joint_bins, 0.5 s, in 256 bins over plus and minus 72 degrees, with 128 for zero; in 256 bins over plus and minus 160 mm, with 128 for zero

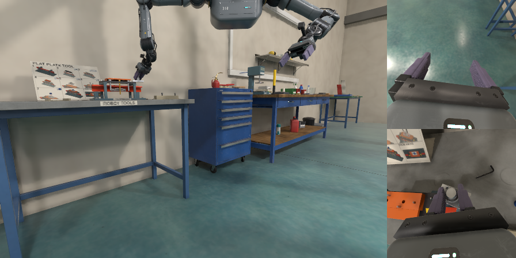R joints -13 95 -69 104 -49 -46 57, -45 -693 1019, -42 -64 -65, -84 55 0, 31. L joints 17 57 -53 104 -18 -8 -141, 478 187 1028, 53 -59 -62, -80 -59 -12, 94. Torso joints 655. Base. Camera 1380 -194 869, -99 -6 -16, -6 100 -1

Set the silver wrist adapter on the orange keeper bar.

131 137 136 121 140 131 94 0 128 128 128 128 128 128 128 255 128 128 128 128
